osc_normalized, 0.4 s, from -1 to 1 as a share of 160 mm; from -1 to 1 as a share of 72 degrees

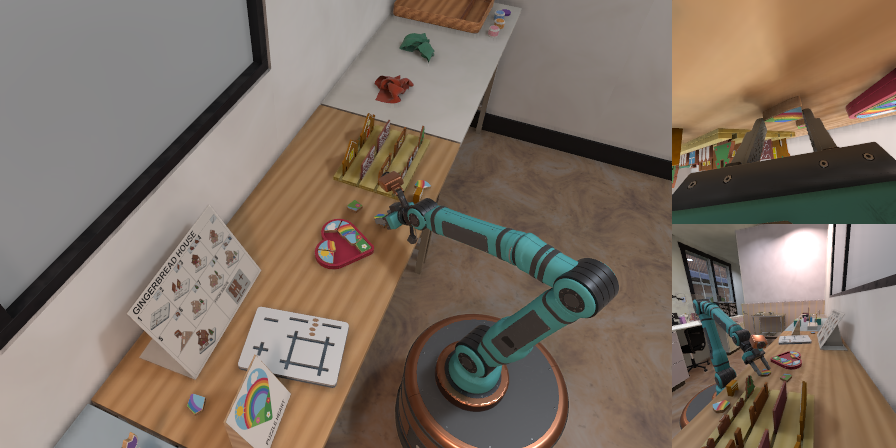R 432 -346 23, 55 -50 -67, 67 74 0, 52. Base. Camera 454 975 1453, 7 -66 -75, -99 -12 1

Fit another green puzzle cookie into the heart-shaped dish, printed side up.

[0.106, 0.158, 0.190, 0.001, 0.002, -0.079, 0.08, 0.000, 0.000, 0.000]
